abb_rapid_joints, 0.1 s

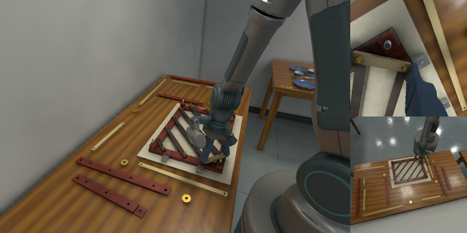R joints 60 21 142 32 19 -23, 234 -273 53, 16 7 -99, 91 37 17, 81. Torso joints 202. Base. Camera 366 227 576, -3 -83 -56, -100 3 2
MoveAbsJ [60.5,20.8,141.7,31.8,19.0,-22.5], vmax, fine, tool0;
g_MoveTo 81.3;
Set_torso [202.1];
Set_base [0.0,0.0,0.0];

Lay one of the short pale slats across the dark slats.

MoveAbsJ [60.4,20.9,141.6,31.5,19.1,-22.2], vmax, fine, tool0;
g_MoveTo 90.0;
Set_base [0.0,0.2,0.0];
